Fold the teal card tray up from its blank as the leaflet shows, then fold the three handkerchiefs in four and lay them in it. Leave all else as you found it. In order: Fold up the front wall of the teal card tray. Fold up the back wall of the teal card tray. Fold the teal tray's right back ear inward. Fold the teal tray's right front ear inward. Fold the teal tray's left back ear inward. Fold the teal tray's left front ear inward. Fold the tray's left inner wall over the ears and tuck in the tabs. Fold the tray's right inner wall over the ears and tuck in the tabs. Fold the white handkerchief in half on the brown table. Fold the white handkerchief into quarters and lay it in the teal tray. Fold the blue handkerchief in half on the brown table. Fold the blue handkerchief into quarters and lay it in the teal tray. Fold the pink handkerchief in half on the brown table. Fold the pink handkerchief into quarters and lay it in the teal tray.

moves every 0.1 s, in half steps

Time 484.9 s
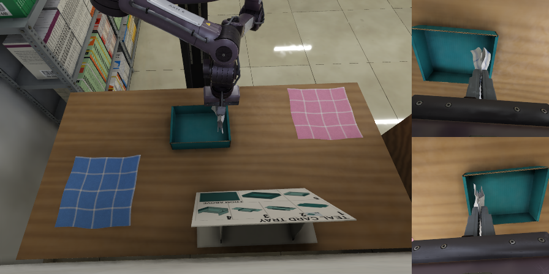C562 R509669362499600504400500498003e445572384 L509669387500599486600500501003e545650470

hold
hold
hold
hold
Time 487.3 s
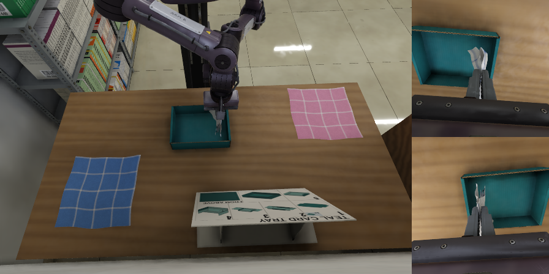C562 R508676362499600504400500498003e446575385 L508676387500599486600500501003e546649471

R496550500498500498500 L496550500
R494548501 L492550501
R484546502 L484546502
R474542502 L474542502
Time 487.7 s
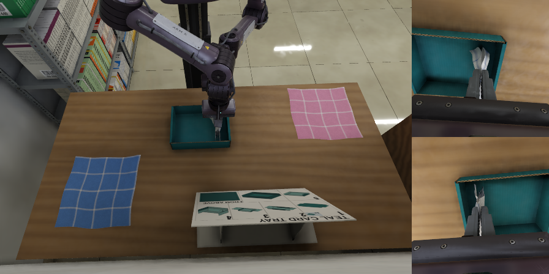C562 R506687362500600503400500498003e446582385 L506687387500599486600500502003e549649472

R464528501500500498500 L464528501500500498500
R454514500500500496500 L454514500500500496500
R450512501499500494500 L450510501499500494500
R450514501501500492500 L450512501499500492500
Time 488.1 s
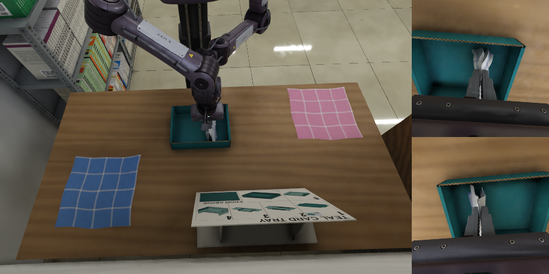C562 R497691361503600503400504498003e437583384 L496691387504599486600496502003e551649465

R454516500501500490500 L454516500501500490500
R456520502499500488500 L456520502501500490500
R458526502499500488500 L458526502499500490500
R462528502501500488500 L462528502499500488500
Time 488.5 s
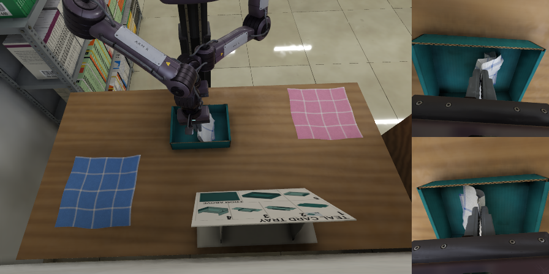C562 R487696361512599503401512498003e423586384 L487697387513598486599487502003e549649454

R466532499501500488500 L466532501501500488500
R468536501501500488500 L470536501501500490500
R472538501499500488500e474518506 L474538500501500490500
R478540502499500490500e483520508 L476540502499500492500
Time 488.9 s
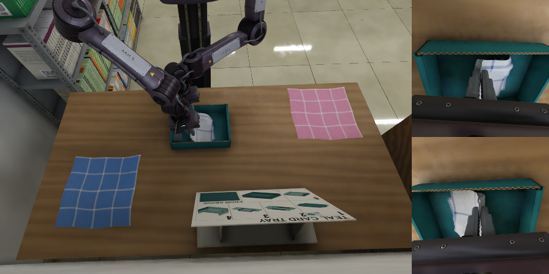C562 R481705361521598504402521498003e414589386 L480705386521597487598479502003e543647446

R484538502499500492500 L482538502499500494500
R486536501 L490536503500500496500
R492528501500500498500 L494528503500500498500
R498520502 L498520502
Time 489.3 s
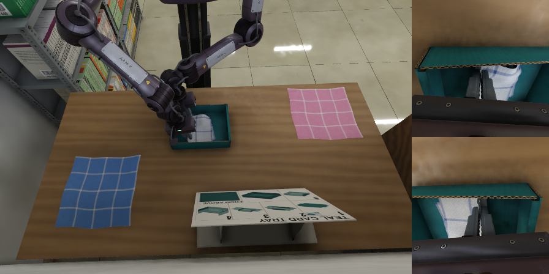C562 R478712361524597504403524498003e413594387 L478713386524596487597476502003e539646443

R500510502 L498510502
hold
hold
L502498502
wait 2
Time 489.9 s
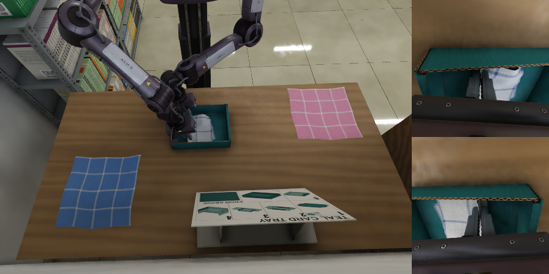C562 R478713361524597504403524498003e413595388 L477713386524596487597476502003e539646443

R504498502 L502498502
L504498502
R504498502
hold
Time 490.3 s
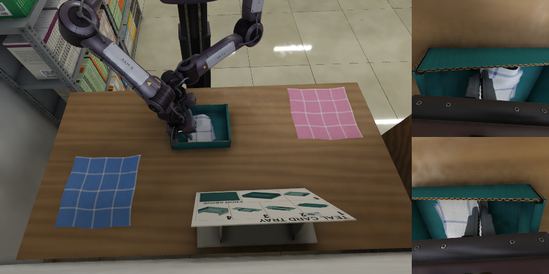C562 R478713361524597504403524498003e413595388 L478713386524596487597476502003e539646443

hold
hold
R496498502500500500509 L498498502500500498510
R494496503500500500517 L496496502500500498517
R492494501 L494494501
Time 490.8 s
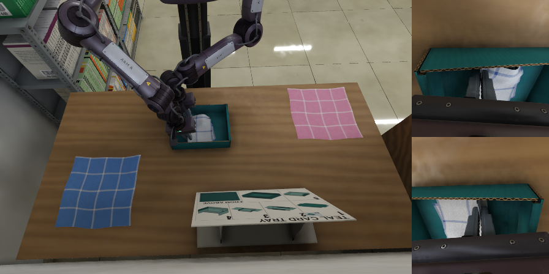C562 R478713361524597504403524498003e413595388 L477713386525596487597475502005e539646443

R492494501500500500519 L492494501500500500517
R488494503 L488494501
R484494503 L484494502
R480492502 L480492502
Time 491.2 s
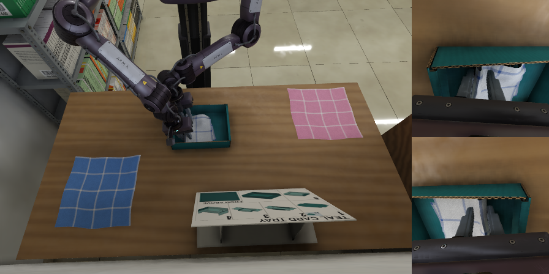C562 R475712361524597504403524498022e410594388 L474712386525596487597475502022e536645442

R478490500 L478490502
R478484500500500502500 L480486502500500504500
R482478502499500506504 L480478502499500508504
R490466501499500512500 L488466503499500512500
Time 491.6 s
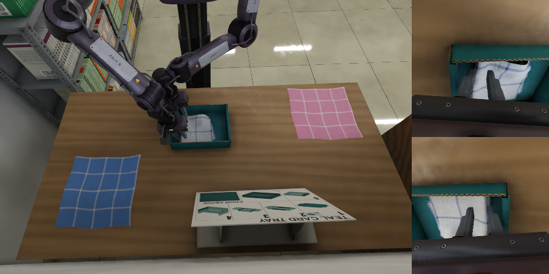C562 R470709361522597503403522498022e407591388 L469709386522597487597478502022e534645441

R498454502500500518508 L498454502500500516508
R508440503500500520500 L508442501500500520500
R512438503500500518500 L514440503500500518500
R510460503 L510462503499500510500
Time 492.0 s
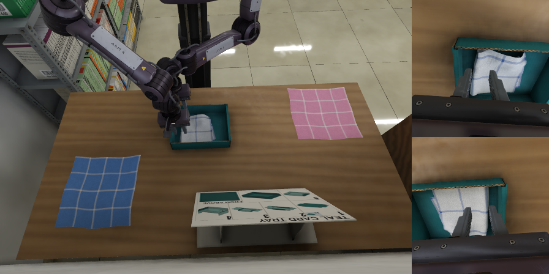C562 R470697361509600503400509498030e411583386 L470697386509599487600491502030e538647448

R504488504500500504500
R498500502
hold
hold
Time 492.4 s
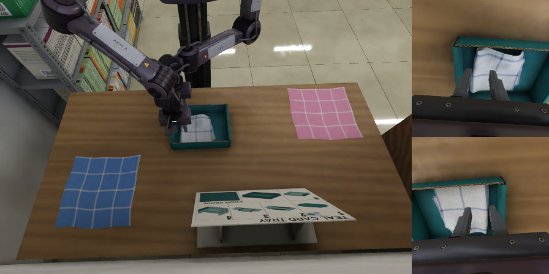C562 R471696361507600504400507498030e412583385 L470696386508599486600492502030e538648448

hold
hold
L502498502
hold
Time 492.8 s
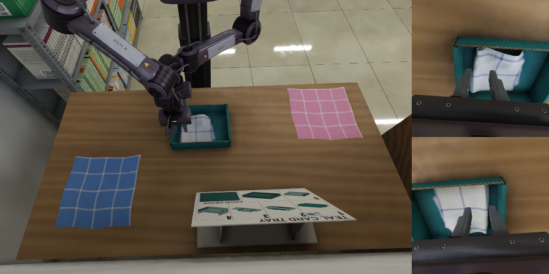C562 R471696361507600504400507498030e411583385 L470696386508599486600492502030e538647448

B503495498
B509485493
B515474488
B520464484
